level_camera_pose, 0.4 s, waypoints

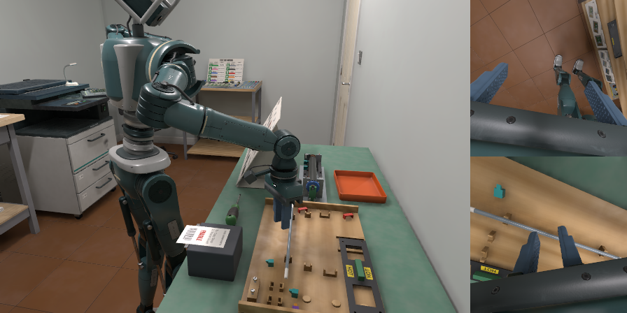R 117 452 728, 1 100 0, -38 0 92, 27. L -267 261 1644, 0 100 0, 62 0 -78, 110. Base. Camera 532, 0 35 94, 100 1 0
R529613432501600500462500592027 L433565661500600500562500422110 B500500500

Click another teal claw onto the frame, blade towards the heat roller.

R522620411501600499509501600027
